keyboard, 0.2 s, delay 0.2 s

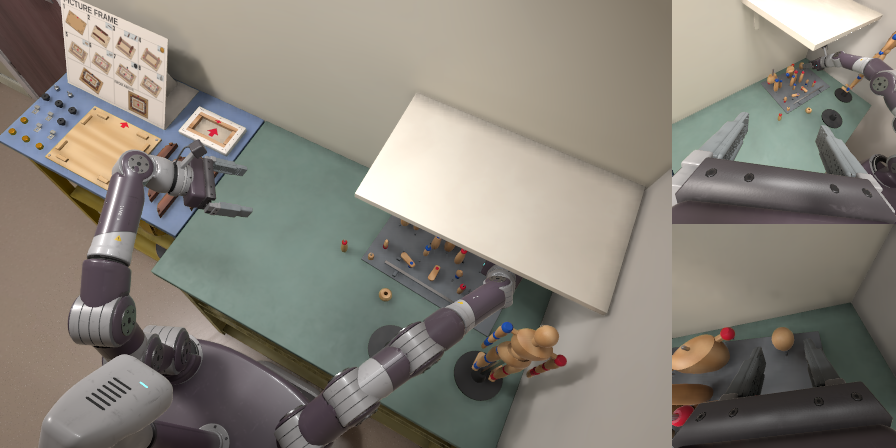R 472 1213 495, 39 64 66, 86 -1 -50, 55. L -197 887 514, 80 58 15, 19 -1 -98, 94. Base. Camera 1284, 0 90 44, 100 0 0

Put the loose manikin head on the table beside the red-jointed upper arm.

R> d6 f11 w12
